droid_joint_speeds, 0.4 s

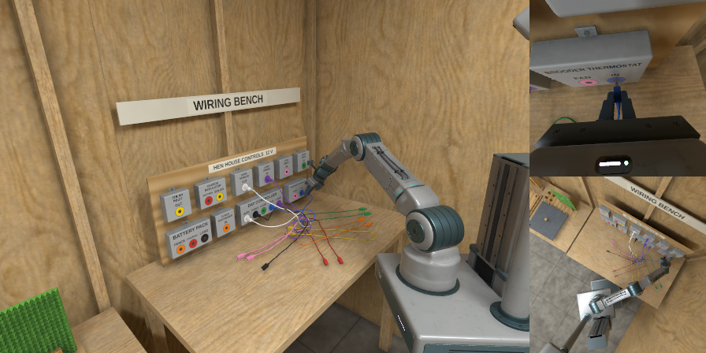R joints 71 60 -2 62 37 33 -58, 369 -716 78, 45 -38 -81, -65 -76 0, 12. Torso joints 518. Base. Camera 445 765 658, 9 -95 -31, -100 -8 -5

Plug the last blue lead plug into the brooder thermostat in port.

[-0.04, 0.08, -0.04, -0.15, -0.02, 0.07, 0.08, 1.00, 0.000, 0.000, 0.000, 0.000]
